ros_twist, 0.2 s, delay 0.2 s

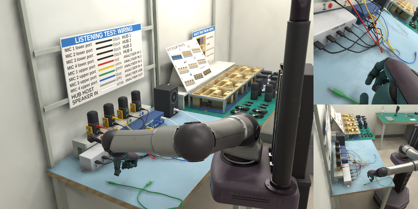R 503 38 58, 18 -3 -98, -14 -99 1, 8, tips 17 30 107, 18 63 108, 6 43 74, -10 40 66, -22 39 59. Base. Camera 62 1009 729, 26 -90 -35, -96 -27 -4

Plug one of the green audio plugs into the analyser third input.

twist: {linear: {x: -0.001, y: 0.000, z: -0.003}, angular: {x: 0.00, y: 0.00, z: 0.00}}
gripper: {position: 0.008}
thumb: {thumb_x: 0.000, thumb_y: 0.000, thumb_z: 0.000}
index: {index_x: 0.000, index_y: 0.000, index_z: 0.000}
middle: {middle_x: 0.000, middle_y: 0.000, middle_z: 0.000}
ring: {ring_x: 0.000, ring_y: 0.000, ring_z: 0.000}
little: {little_x: 0.000, little_y: 0.000, little_z: 0.000}
cmd_vel: {linear: {x: 0.000, y: 0.000}, angular: {z: 0.00}}
